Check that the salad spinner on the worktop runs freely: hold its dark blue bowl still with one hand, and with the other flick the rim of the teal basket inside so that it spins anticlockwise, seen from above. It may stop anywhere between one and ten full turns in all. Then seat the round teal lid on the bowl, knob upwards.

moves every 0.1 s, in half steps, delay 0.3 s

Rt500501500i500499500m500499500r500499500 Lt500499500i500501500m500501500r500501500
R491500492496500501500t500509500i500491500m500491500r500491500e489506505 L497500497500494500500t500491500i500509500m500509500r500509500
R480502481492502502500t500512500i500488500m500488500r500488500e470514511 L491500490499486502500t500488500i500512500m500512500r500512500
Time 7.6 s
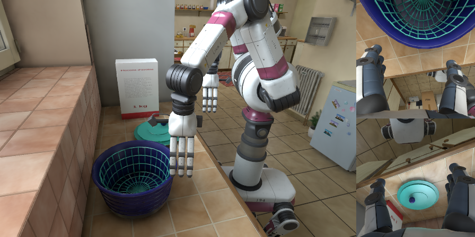C527 R541592478500600500498500400126t500425645i523574647m500574647r477574647e565488538 L508592376500600500503500600126t500576645i523426647m500426647r477426647e554491425

R461502466484502503500t500511500i500489500m500489500r500489500 L484500480497476503500t500489500i500511500m500511500r500511500
R446504451478504502500t500509499i500490499m500490499r500490499 L477500473495464506500t500491500i500511500m500511500r500511500
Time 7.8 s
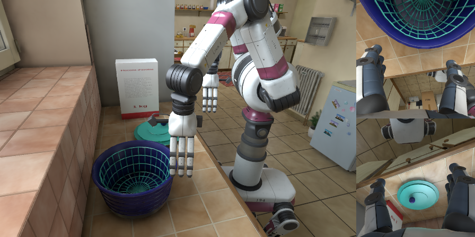C527 R541592477500600499498499400126t500427645i523571647m500571647r477571647e564488538 L508592375500600500501500600126t500574645i523428647m500428647r477428647e554492425

R434506440472506504500t500507499i500489499m500489499r500489499 L473500466494456508500t500493500i500511500m500511500r500511500
R425506430468506505500t500506500i500489500m500489500r500489500 L468498464495450510500t500494500i500511500m500511500r500511500
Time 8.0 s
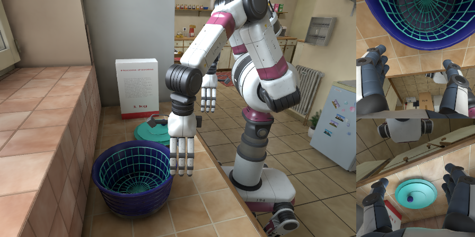C527 R538592475499600496497496400113t500434646i523564647m500564647r477564647e562489539 L507592374499600499496501600114t500567645i523436647m500436647r477436647e553492425

R420506428466506506500t500506500i500488500m500488500r500488500 L465498460495448510500t500494500i500511500m500511500r500511500
R418506426464506506500t500507500i500487500m500487500r500487500 L465500460495448512500t500493500i500510500m500510500r500510500
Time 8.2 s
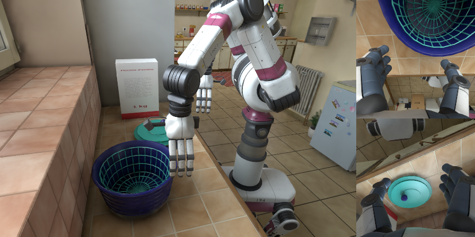C527 R532593469498599487495487401103t500438645i523558647m500558647r477558647e558491540 L504592371497600497481502598104t500562646i523441647m500441647r477441647e551493425

R418506426464506506500t500508500i500488500m500488500r500488500 L467500460498446513500t500492499i500504500m500504500r500504500
R420506426464506504500t500509500i500488500m500488500r500488500 L467498460498446513500t500491499i500504500m500504500r500504500
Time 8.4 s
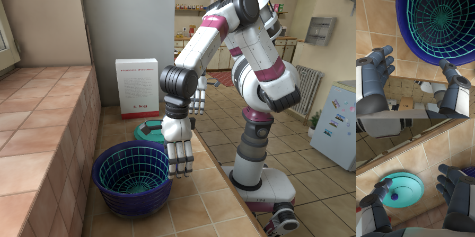C527 R524593461496597476493476403093t500441645i523552647m500552647r477552647e553495539 L501592367494600495463503593094t500559646i523448647m500448647r477448647e548496425

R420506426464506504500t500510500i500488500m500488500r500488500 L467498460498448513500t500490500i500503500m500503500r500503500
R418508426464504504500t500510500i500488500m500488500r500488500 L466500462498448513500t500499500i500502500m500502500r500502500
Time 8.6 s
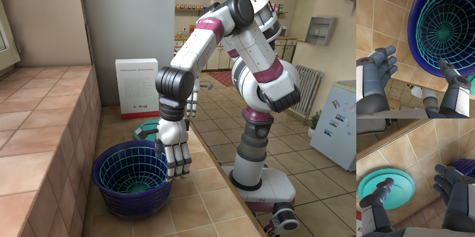C527 R515594453494593464492464407082t500444645i523544647m500544647r477544647e547500539 L497592363491599492446502584085t500556646i523454647m500454647r477454647e545498425

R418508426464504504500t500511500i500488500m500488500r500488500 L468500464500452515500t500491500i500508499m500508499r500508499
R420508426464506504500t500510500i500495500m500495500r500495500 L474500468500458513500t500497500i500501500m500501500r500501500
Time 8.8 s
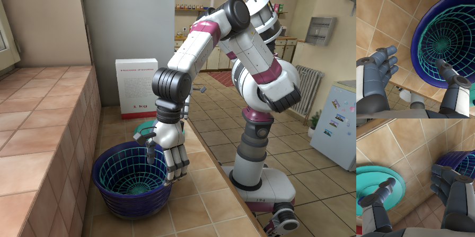C527 R507594445492588453491452413071t500449645i523538647m500538647r477538647e542505538 L494591358489599489430500572079t500551645i523455647m500455647r477455647e542501424

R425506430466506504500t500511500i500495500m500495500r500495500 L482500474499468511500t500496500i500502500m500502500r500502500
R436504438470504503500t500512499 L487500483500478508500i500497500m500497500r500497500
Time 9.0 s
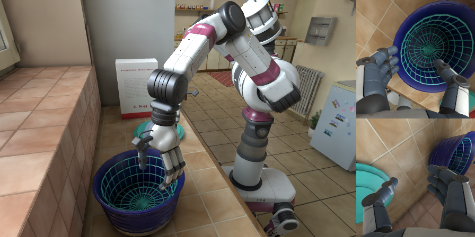C527 R498595438490581442490442419059t500454645i523531647m500531647r477531647e535513537 L490591354486598487418496557075t500549645i523456647m500456647r477456647e539504424

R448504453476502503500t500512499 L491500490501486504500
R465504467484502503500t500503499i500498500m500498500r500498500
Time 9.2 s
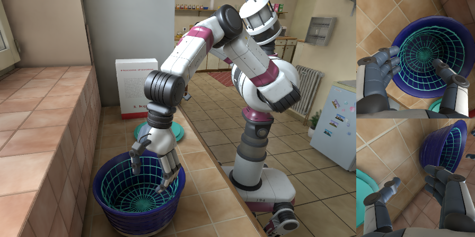C527 R489596430488573433489432427049t500460645i523526647m500526647r477526647e530522536 L487591351484598485411492545068t500545645i523459647m500459647r477459647e537506423

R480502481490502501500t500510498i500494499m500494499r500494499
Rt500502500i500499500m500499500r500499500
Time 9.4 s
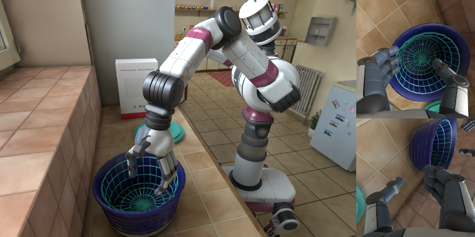C527 R482596423487565425489424436039t500468645i523525647m500525647r477525647e524535534 L486591349483597484408490537069t500545645i523458647m500458647r477458647e536508422

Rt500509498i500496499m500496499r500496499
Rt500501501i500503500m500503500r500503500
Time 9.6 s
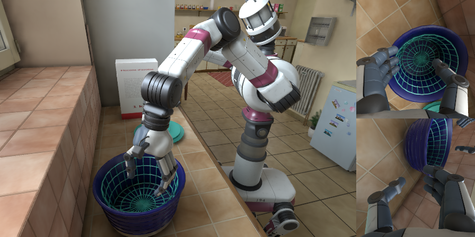C527 R479596420486562423489422439035t500470644i523523647m500523647r477523647e523538533 L486591349483597484408490537070t500545645i523457646m500457646r477457646e536508422

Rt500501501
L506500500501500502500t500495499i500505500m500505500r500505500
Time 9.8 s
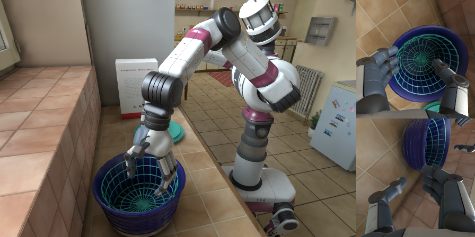C527 R479596420486562423489421439029t500475644i523521646m500521646r477521646e523539533 L486591349483597484408490537070t500545645i523457646m500457646r477457646e536508422

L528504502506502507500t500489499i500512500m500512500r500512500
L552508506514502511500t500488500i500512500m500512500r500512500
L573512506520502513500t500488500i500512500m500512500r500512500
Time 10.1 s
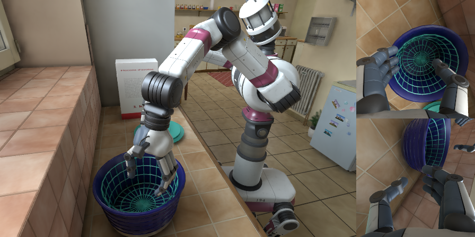C527 R479596420486562423489421439030t500475644i523523646m500523646r477523646e523539533 L486591349483597484408490537070t500545645i523457646m500457646r477457646e536508422

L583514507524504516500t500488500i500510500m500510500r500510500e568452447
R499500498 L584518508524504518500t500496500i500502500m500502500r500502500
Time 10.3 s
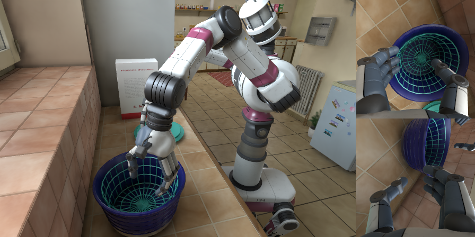C527 R479596420486562423489421439032t500474645i523524646m500524646r477524646e523539533 L488592349481597485408488537063t500541645i523461646m500461646r477461646e538506421

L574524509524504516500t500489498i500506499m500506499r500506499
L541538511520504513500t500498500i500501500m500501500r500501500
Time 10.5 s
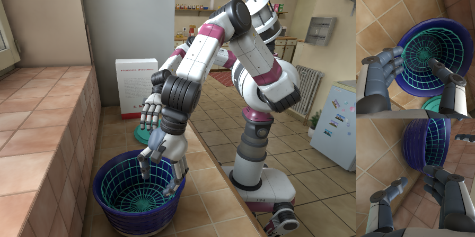C527 R479596420486562423489421439032t500474645i523524646m500524646r477524646e523539533 L495593350476597492409481537049t500534645i523468647m500468647r477468647e543501417

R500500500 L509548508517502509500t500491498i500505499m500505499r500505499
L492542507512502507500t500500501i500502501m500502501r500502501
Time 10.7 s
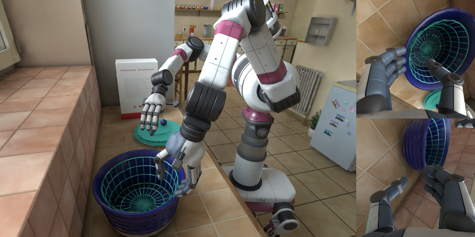C527 R479596420486562423489421439032t500474645i523524646m500524646r477524646e523539533 L504595351469595501411471536039t500529645i523473647m500473647r477473647e551496410

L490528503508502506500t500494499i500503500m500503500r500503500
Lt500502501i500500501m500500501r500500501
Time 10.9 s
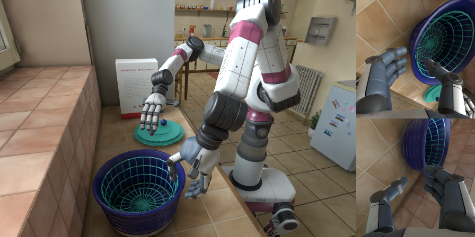C527 R479596420486562423489421439032t500474645i523524646m500524646r477524646e523539533 L509598352464593509414464535034t500526644i523474646m500474646r477474646e557494403

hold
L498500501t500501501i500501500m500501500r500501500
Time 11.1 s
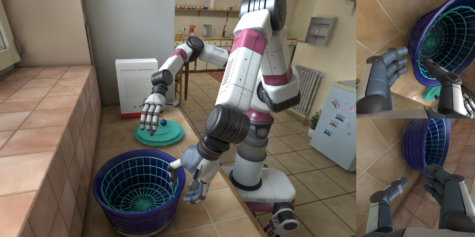C527 R479596420486562423489421439032t500474645i523524646m500524646r477524646e523539533 L508603353462592514415460534030t500523644i523476646m500476646r477476646e558496398

Lt500496501i500505500m500505500r500505500
Lt500495500i500506500m500506500r500506500
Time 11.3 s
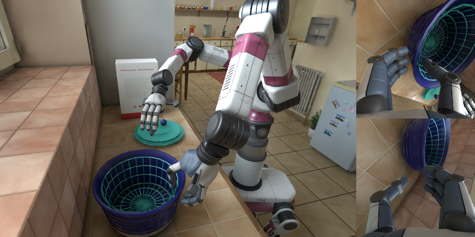C527 R479596420486562423489421439032t500474645i523524646m500524646r477524646e523539533 L508605353461591515416458533028t500522644i523477647m500477647r477477647e558497395

Lt500495500
Lt500494500i500506500m500506500r500506500
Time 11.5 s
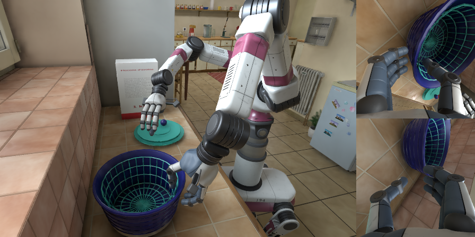C527 R479596420486562423489421439032t500474645i523524646m500524646r477524646e523539533 L508604353461591515416458533030t500524645i523476647m500476647r477476647e558497395

Lt500495500i500506500m500506500r500506500
Lt500495500i500506500m500506500r500506500
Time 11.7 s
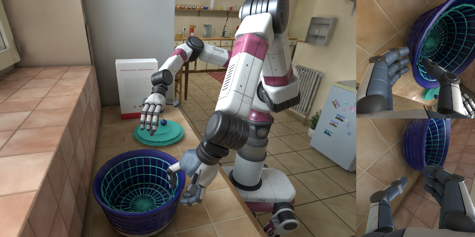C527 R479596420486562423489421439032t500474645i523524646m500524646r477524646e523539533 L508605353461591515416458533023t500521645i523480647m500480647r477480647e558497395

Lt500495500i500506500m500506500r500506500
Lt500495500i500506500m500506500r500506500
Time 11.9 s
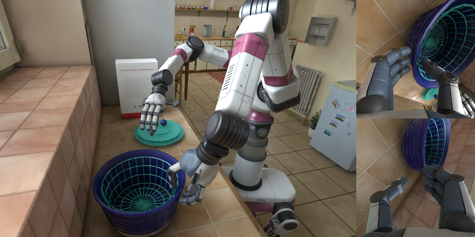C527 R479596420486562423489421439032t500474645i523524646m500524646r477524646e523539533 L508605353461591515416458533018t500518645i523483647m500483647r477483647e558497395

Lt500495500i500506500m500506500r500506500
Lt500495500i500506500m500506500r500506500
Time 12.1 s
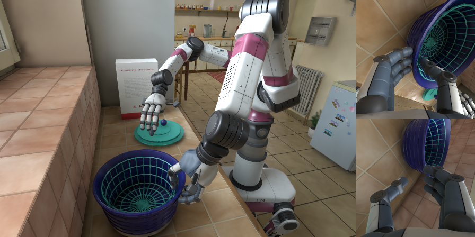C527 R479596420486562423489421439032t500474645i523524646m500524646r477524646e523539533 L508605353461591515416458533013t500516645i523486647m500486647r477486647e558497395

Lt500495500i500505500m500501500r500505500
Lt500497500m500500499
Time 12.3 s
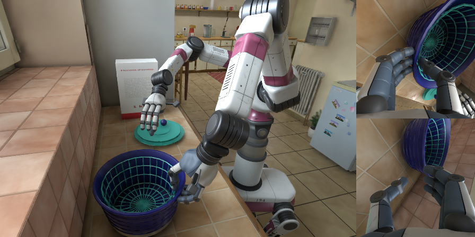C527 R479596420486562423489421439032t500474645i523524646m500524646r477524646e523539533 L508605353461591515416458533007t500514645i523489647m500489647r477489647e558497395

Lt500492496i500504498m500507497r500504498
Lt500485492i500507496m500512495r500507496
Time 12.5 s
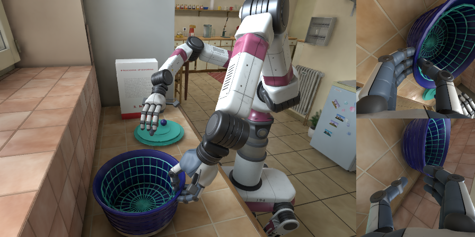C527 R479596420486562423489421439032t500474645i523524646m500524646r477524646e523539533 L508605353461591515416458533003t500511645i523492647m500491648r477492647e558497395

Lt500486492
Lt500486493i500507497m500512496r500508497
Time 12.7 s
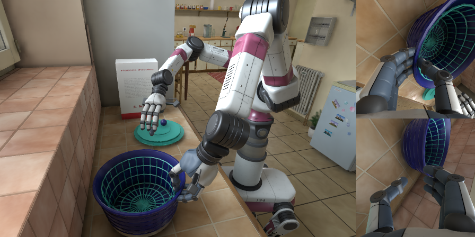C527 R479596420486562423489421439032t500474645i523524646m500524646r477524646e523539533 L508605353461591515416458533001t500509645i523495647m500491647r477495647e558497395

Lr500507497
hold
Lt500485492m500512495
Lt500486493i500506497m500511495
hold
L499500502
L495500512502502501500
L493500525502506499500
L487500539500510500500t500485492m500512495
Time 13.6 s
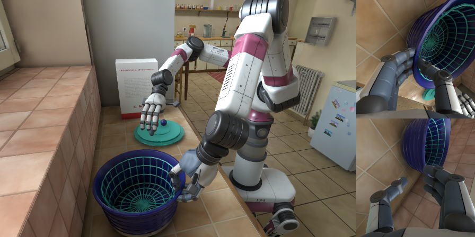C527 R479596420486562423489421439032t500474645i523524646m500524646r477524646e523539533 L508605353461591515416458534000t500509645i523496646m500492647r477496646e558497396

L482500551500512500500i500507497
L481500554501514502500t500483491i500509496m500513495
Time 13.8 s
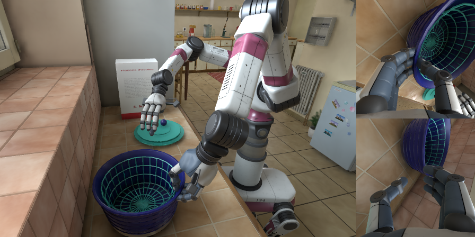C527 R479596420486562423489421439032t500474645i523524646m500524646r477524646e523539533 L507605354461591516416458534000t500509645i523496646m500492647r477496646e558497396

L483500549501514502500t500481490i500512495m500514494
L486500538502510499500t500480489i500513494
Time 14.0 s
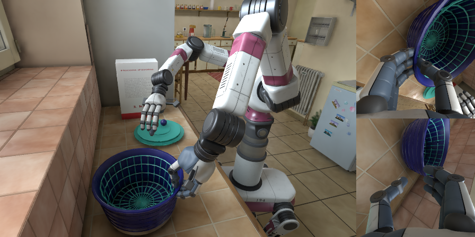C527 R479596420486562423489421439032t500474645i523524646m500524646r477524646e523539533 L506605358462591517417458537000t500509645i523495646m500492647r477498645e558496398

L491500526502508499500
L496500514r500502500
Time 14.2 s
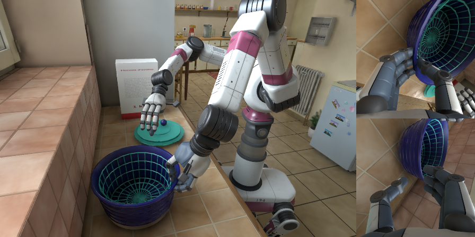C527 R479596420486562423489421439032t500474645i523524646m500524646r477524646e523539533 L504605364462591518419458540000t500509645i523494646m500492647r477500645e557496400

hold
hold
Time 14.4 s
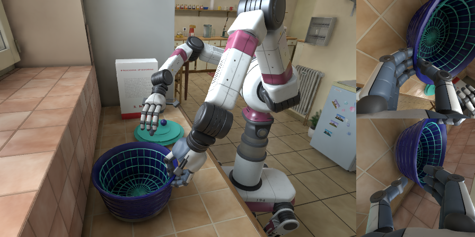C527 R479596420486562423489421439032t500474645i523524646m500524646r477524646e523539533 L503605368463591520420458543000t500509645i523494646m500493647r477500644e557495402

hold
hold
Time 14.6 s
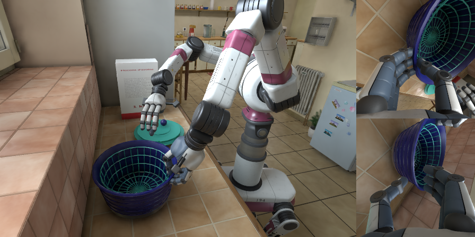C527 R479596420486562423489421439032t500474645i523524646m500524646r477524646e523539533 L502605369464591520421458544000t500509645i523494646m500493647r477500645e557495402

hold
hold
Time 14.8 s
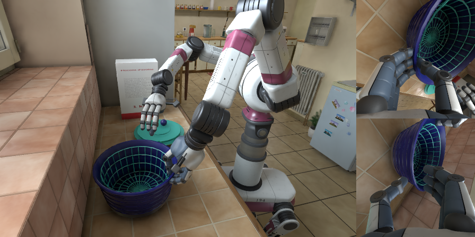C527 R479596420486562423489421439032t500474645i523524646m500524646r477524646e523539533 L502605370464591521421458544000t500509645i523494646m500493647r477500645e557495402

hold
hold
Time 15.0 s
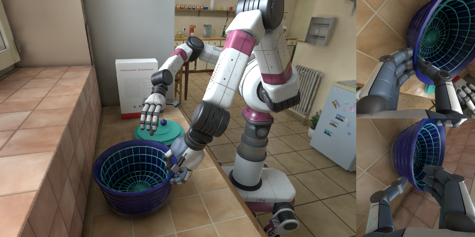C527 R479596420486562423489421439032t500474645i523524646m500524646r477524646e523539533 L502605370464591521421458544000t500509645i523494646m500493647r477500645e557495402

hold
Li500512495m500514493r500501499
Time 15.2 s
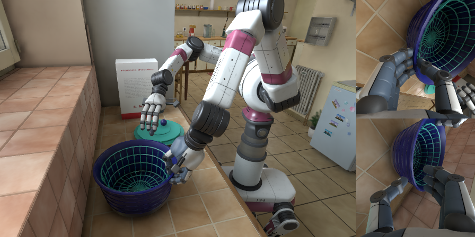C527 R479596420486562423489421439032t500474645i523524646m500524646r477524646e523539533 L502605370464591521421458544000t500509645i523494646m500493647r477500645e557495402

hold
hold
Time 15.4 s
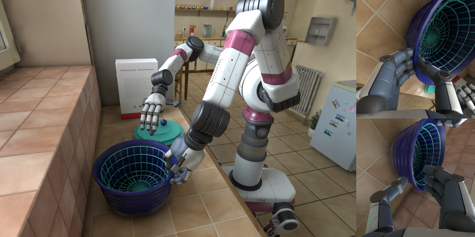C527 R479596420486562423489421439032t500474645i523524646m500524646r477524646e523539533 L502605369464591521421458544000t500509645i523494646m500493647r477500645e557495402

Lm500514494r500501500
Re495512504 Lt500481490i500511496m500513494r500500501
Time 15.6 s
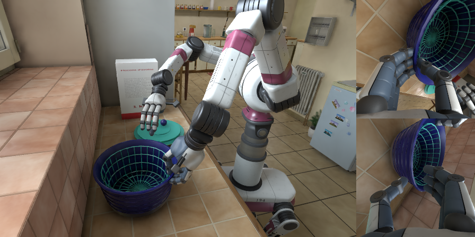C527 R479596420486562423489421439032t500474645i523524646m500524646r477524646e523539533 L502605369464591521421458544000t500509645i523494646m500493647r477500645e557495402

Re491524511
Re491524513 Lt500482490i500510496
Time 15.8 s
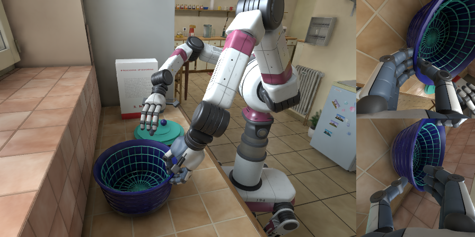C527 R479596420486562423489421439032t500474645i523524646m500524646r477524646e523539533 L502605369464591521421458544000t500509645i523495646m500493647r477499645e557495402

R501506496e492524502 Lt500489495i500506498m500508497
R499520484504500501500e497526482 Lt500498499i500501499m500501499
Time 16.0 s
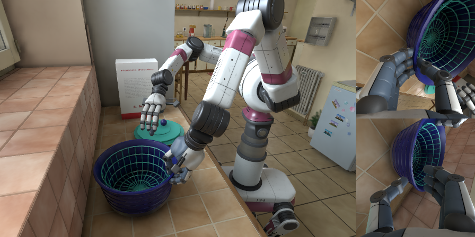C527 R479596420486562423489421439032t500474645i523524646m500524646r477524646e523540533 L502605369464591521421458544000t500509645i523495646m500493647r477499645e557495402

R498532471506500500500e501528462 Lt500501500i500499500m500499500r500499499
R497536468508500498500 Lt500502500i500497500m500498500r500497500
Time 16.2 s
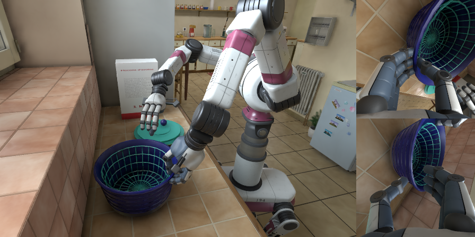C527 R479596420486562423489421439032t500474645i523524646m500524646r477524646e522542535 L502605369464591521421458544000t500509645i523495646m500493647r477498646e557495402

R495532470508500498500 L499498498t500503500i500496500m500496500r500496500
R495524476e505526467 Lt500506500i500493500m500494500r500490501
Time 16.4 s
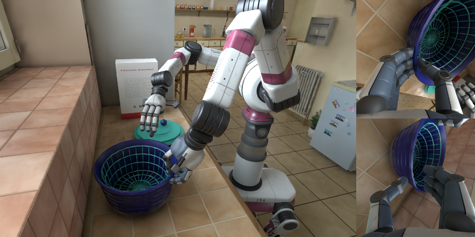C527 R479598419486563423489422438032t500474645i523524646m500524646r477524646e521545533 L502605370464591521421458544000t500509645i523494647m500492647r477498646e557495402

R497514484502500501500t500505500i500496500m500496500r500496500e503522480 L502498499t500515499i500485500m500486499r500486500
R498506494 L502496499t500521499i500484500m500485499r500480500
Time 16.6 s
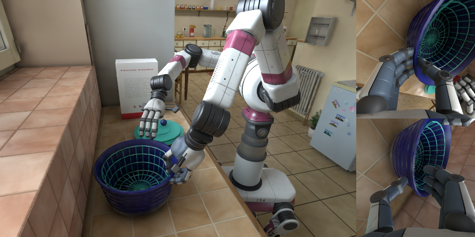C527 R479602415487565425488424436032t500474645i523524646m500524646r477524646e522548528 L502605370463591521421458544003t500511645i523493646m500491647r477498646e557495402

Rt500505500i500496500m500496500r500496500 L504490499498500501500t500526500i500480501m500480500r500477501
Rt500500499i500496500m500496500r500496500 L506482498495498497500t500523500i500476500m500477500r500474501
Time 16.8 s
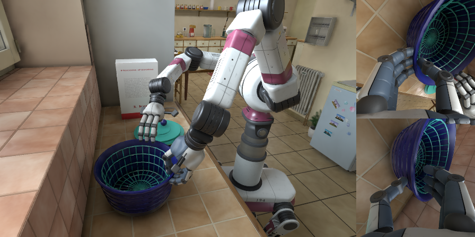C527 R478605413487566426488425435032t500474645i523524646m500524646r477524646e523551524 L502604369463591521421458545007t500513645i523491646m500489647r477495646e557495402

Rt500499499i500496500m500496500r500496500 L505470494492496494500r500479500
Ri500496500m500496500r500496500 L503456489489494491500
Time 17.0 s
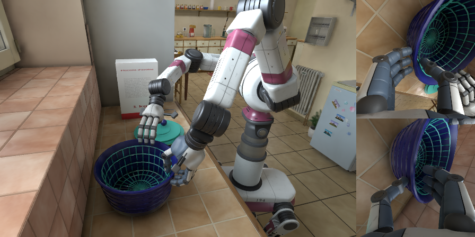C527 R478605412487567427488426434028t500476645i523522646m500522646r477522646e523552524 L502604369463591521421458545024t500522645i523481646m500480647r477485646e557495402

Rt500499500i500496500m500496500r500496500 L493454477485490490500
Ri500496500m500496500r500496500 L469468459480488487500
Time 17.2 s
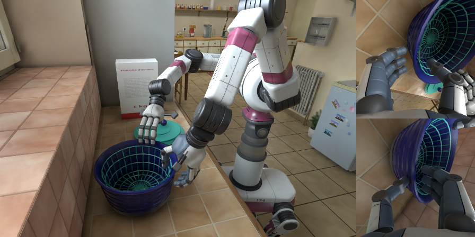C527 R478605412487567427488426434025t500477645i523519646m500519646r477519646e523552524 L503601369464592518420460545056t500539645i523466647m500465647r477467647e557493406

Ri500496500m500496500r500496500 L445484448479488485500r500499500
Ri500496500m500496500r500496500 L433496443477488486500i500499500m500499500
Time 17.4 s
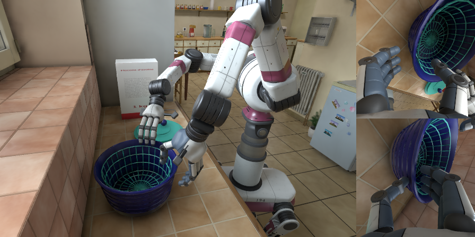C527 R478605412487567427488425434023t500477644i523518646m500518646r477518646e523552524 L504598368466593515418463544066t500543645i523460647m500459647r477460647e557492409

Ri500496500m500496500r500496500 L438504445478488488500
Ri500496500m500496500r500496500 L450518457480490489500
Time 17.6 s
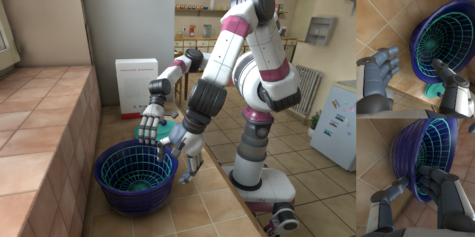C527 R478605412486567427488425434022t500476645i523516646m500516646r477516646e523552524 L501594364470595507415470543069t500544645i523458646m500458647r477458646e553493415

Ri500496500m500496500r500496500 L464528469483492492500
Ri500496500m500496500r500496500 L481530485486494496500
